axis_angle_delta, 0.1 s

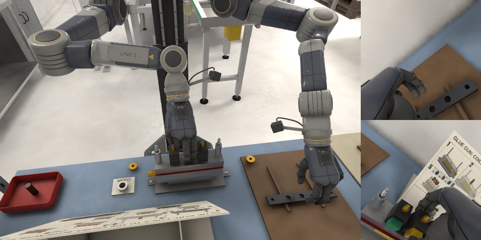R 527 0 1001, 1 1 -100, 100 -1 1, 40, tips 15 18 124, 24 73 125, 7 73 125, -10 42 56, -22 41 51. L 650 307 913, 4 0 -100, -100 1 -4, 40, tips 15 -19 124, 24 -74 125, 6 -74 125, -10 -40 66, -21 -39 59. Base. Camera 920 -44 1483, -72 5 -69, 11 99 -4

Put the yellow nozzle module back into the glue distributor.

right position: 0.0 0.1 -0.4; rotation: 0.19 -0.82 0.54 0.1; gripper: 2.5; thumb: 0.2 2.6 -0.6; index: -0.2 -1.3 -0.3; middle: -0.1 -1.3 -0.4; ring: 0.0 0.0 0.0; little: 0.1 -0.1 0.1
left position: 0.0 0.0 0.0; gripper: 4.0; thumb: 0.0 0.0 0.0; index: 0.0 0.0 0.0; middle: 0.0 0.0 0.0; ring: 0.0 0.0 0.0; little: -0.1 0.0 0.0
base: 0.0 0.0 0.0
